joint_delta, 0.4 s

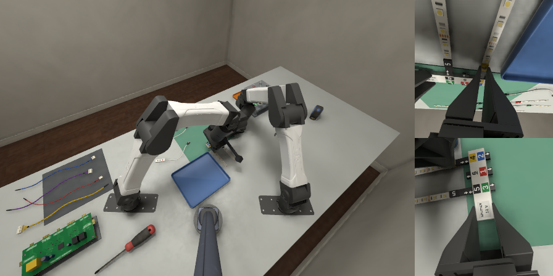R joints 15 46 81 70 53 63, 380 -72 15, -38 52 -76, 80 59 0, 25. L joints 58 38 77 72 111 95, 294 -29 17, 25 29 -92, -60 80 9, 9. Camera -87 1 634, 59 1 -81, 2 -100 0

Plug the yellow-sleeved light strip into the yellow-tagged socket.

R500500500500500500490 L500501498502499502515
